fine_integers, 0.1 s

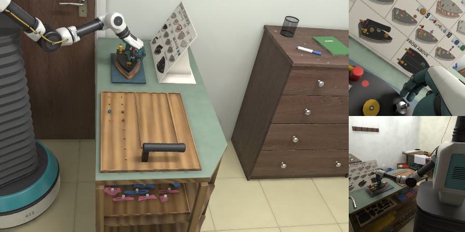R 620 -290 72, 0 0 -100, 82 -57 0, 27, tips 10 24 124, 24 65 125, 6 66 125, -10 40 66, -22 39 59. Base. Camera -379 -1543 979, 58 54 -61, 74 -66 13
62009,-29016,7203,-27828,-14520,53,2672,1038,2378,12444,2353,6538,12529,599,6562,12491,-968,3998,6601,-2163,3933,5946,0,0,0

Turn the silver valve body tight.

62183,-28888,7256,-27840,-14503,-30,1153,1738,3078,12444,2362,6484,12544,640,6576,12476,-981,4008,6531,-2123,3937,5888,7,1,3
